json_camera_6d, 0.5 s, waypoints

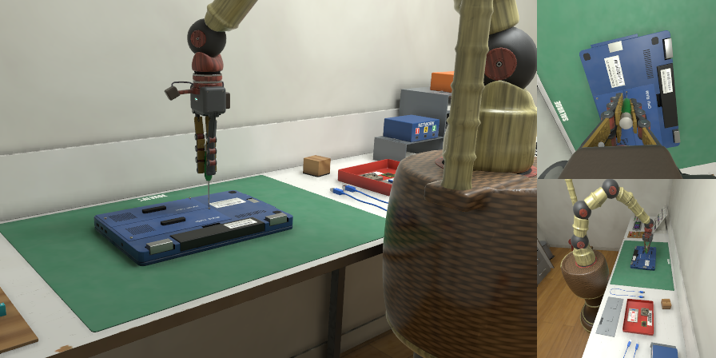R -135 -31 1263, -1 96 26, 45 24 -86, 13. Base. Camera 448, 2 -96 -27
{"arm": {"position": [-0.135, -0.031, 1.263], "rotation": [0.891, -0.107, 0.441, 0.453, 0.240, -0.858], "gripper": 0.013}, "base": [0.000, 0.000, 0.000]}

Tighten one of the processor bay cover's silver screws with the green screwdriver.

{"arm": {"position": [-0.135, -0.032, 1.262], "rotation": [0.998, 0.031, -0.063, -0.069, 0.264, -0.962], "gripper": 0.001}, "base": [0.000, 0.000, 0.000]}
